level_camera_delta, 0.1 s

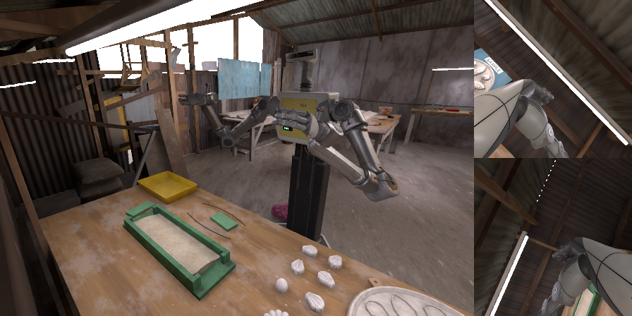R -245 59 1197, 14 -17 -98, -97 16 -17, 104, tips 9 -10 133, 25 112 135, 7 113 135, -11 113 131. L 132 103 692, -99 -9 10, 7 35 93, 104, tips 9 10 133, 25 -112 135, 7 -113 135, -11 -113 131. Base. Camera 1382, 0 33 94, 100 0 0

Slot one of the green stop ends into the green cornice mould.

R502499499500500500500 L502500499500500500500 B534456513
